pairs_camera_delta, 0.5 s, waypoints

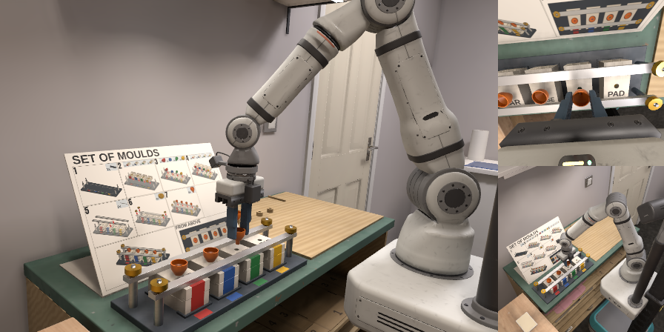R -24 146 828, -6 98 19, 64 -11 76, 31. Base. Camera 1286, 6 -98 -18

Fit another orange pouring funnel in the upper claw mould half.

position x=-1 y=+6 z=-1 rotation rx=-0.3 ry=+0.0 rz=+0.1 grip=-3 | base forward=+0 left=+0 turn_left=+0.0
